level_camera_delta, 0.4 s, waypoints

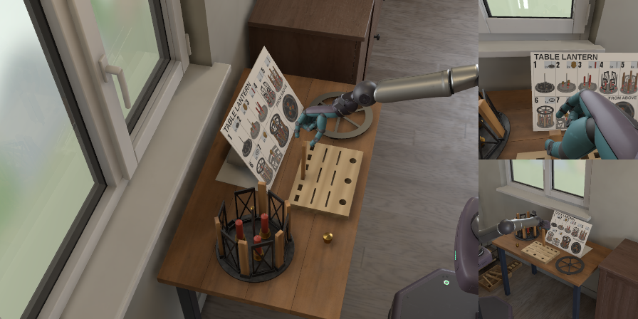R 130 1411 1258, -39 82 -43, -77 -3 63, 25, tips 15 19 125, 15 75 126, 6 44 74, -10 40 66, -22 39 59. Base. Camera 1631, -4 77 64, 100 5 0

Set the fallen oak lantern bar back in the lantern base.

R498502500535463482500t500500500i500501500m500500500r500500500l500500500 B501500500
